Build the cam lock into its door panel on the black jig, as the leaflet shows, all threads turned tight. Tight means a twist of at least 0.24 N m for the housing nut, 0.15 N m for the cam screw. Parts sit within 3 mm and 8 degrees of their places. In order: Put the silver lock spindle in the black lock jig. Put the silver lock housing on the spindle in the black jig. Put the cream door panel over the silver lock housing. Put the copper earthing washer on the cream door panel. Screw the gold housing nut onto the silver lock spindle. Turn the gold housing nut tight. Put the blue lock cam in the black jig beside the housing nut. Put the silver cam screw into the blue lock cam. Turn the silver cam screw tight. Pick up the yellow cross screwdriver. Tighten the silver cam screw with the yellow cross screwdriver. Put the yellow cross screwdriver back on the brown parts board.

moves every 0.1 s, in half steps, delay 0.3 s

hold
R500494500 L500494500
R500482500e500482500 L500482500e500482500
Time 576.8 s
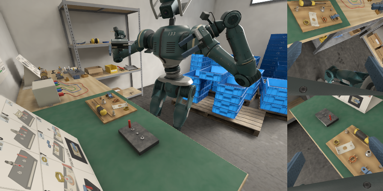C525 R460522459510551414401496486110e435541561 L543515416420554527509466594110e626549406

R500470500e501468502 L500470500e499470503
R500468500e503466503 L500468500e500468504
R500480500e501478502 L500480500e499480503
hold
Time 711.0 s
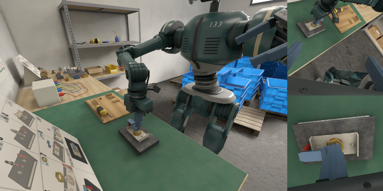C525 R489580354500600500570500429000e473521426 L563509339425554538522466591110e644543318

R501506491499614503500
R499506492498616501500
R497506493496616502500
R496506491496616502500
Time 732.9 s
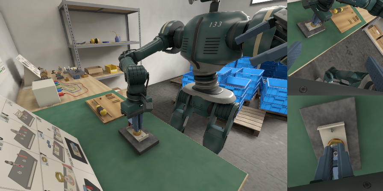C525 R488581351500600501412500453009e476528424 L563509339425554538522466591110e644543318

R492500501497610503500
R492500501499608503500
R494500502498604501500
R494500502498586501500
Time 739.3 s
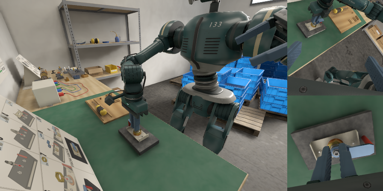C525 R486580352500600500443500582015e478533425 L563509339425554538522466591110e644543318

R500494500
hold
hold
hold
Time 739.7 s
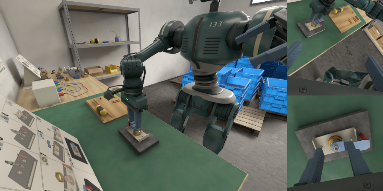C525 R486576352500600500443500582040e478532425 L563509339425554538522466591110e644543318

hold
R491492510503488497506
R479484524508476493500
R459486543514456488500e474470521
R444494560519436484500e465452525
R431496574525424483500e465440525
R426494578531422485500e474436515
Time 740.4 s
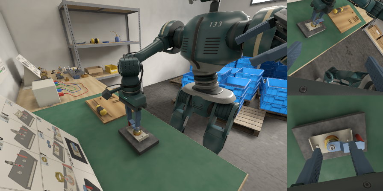C525 R484574354502600502436500577046e476531426 L563509339425554538522466591110e644543318

R422496578532420489500e480432508
R419498576531418492500e483438507
R415498578533418497500e487450510
R416500575533420502500e488460518
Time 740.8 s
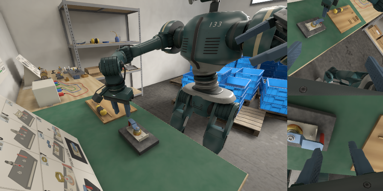C525 R470573368507597521406499535046e470519431 L563509339425554538522466591110e644543318

R420502568531424507500e488470522
R427504558525430509500
R444504542518448508500
R464502528511466506500
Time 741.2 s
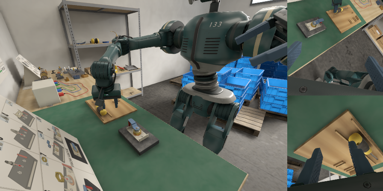C525 R451573387485589544405500469046e466507435 L563509339425554538522466591110e644543318

R484500513505484502500
hold
R499500498500500500500
hold
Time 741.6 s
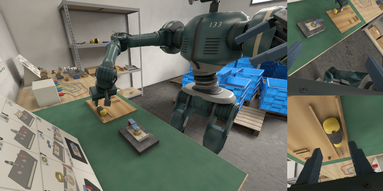C525 R440574395465582545421500439046e464505440 L563509339425554538522466591110e644543318

R500502500
R498512505
R494524511
R490536517500502500500
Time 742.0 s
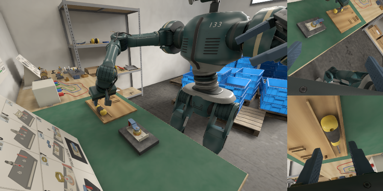C525 R440574395465582545421500438046e464505440 L563509339425554538522466591110e644543318

R487544521
R486546523
R488544522500502500500
R490536517
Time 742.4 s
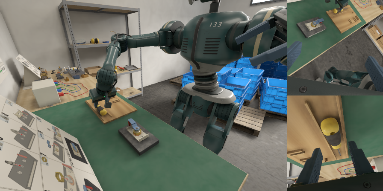C525 R439579397465582545421500439046e464507441 L563509339425554538522466591110e644543318

R492526512
R496514506
hold
hold
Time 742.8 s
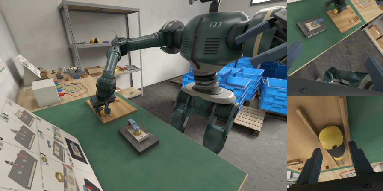C525 R436588402466582546420500440046e464512443 L563509339425554538522466591110e644543318

R500500500500500500460
R500500500500500500460
R500500500500500500460
R500500500500500500463
hold
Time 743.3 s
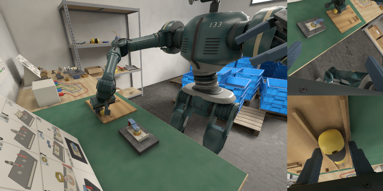C525 R436589402465582546420500440046e464512443 L563509339425554538522466591110e644543318

hold
R500492500
R500476500
R502452495497500499500
R509432490494498496500
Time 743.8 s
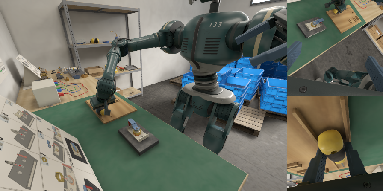C525 R436589402465582546420500440033e464512443 L563509339425554538522466591110e644543318

R522426476484492487500
R545432456472486475500
R559438439464482465500
R567442431463480461500
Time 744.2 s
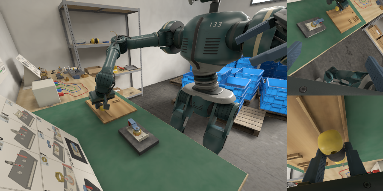C525 R437580401466583544421500439033e463507446 L563509339425554538522466591110e644543318

R571442430461478458500
R573444429463478457500
R573442431464478454500
R575440430465478452500
